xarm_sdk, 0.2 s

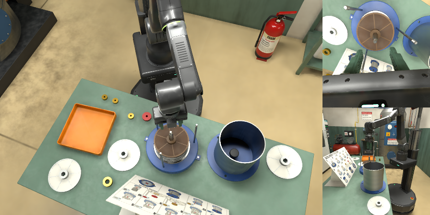R 541 -53 281, 0 1 -100, 5 100 1, 56. Base. Camera 917 -111 1170, -45 4 -89, 20 98 -6
arm.set_servo_cartesian([540.9, -53.2, 280.6, 179.7, -0.2, 176.9])
arm.set_gripper_position(437)
base.move(0.0, 0.0, 0.0)

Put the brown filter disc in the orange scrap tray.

arm.set_servo_cartesian([540.6, -56.3, 225.7, 180.0, -0.3, 176.8])
base.move(0.2, -0.1, 0.0)
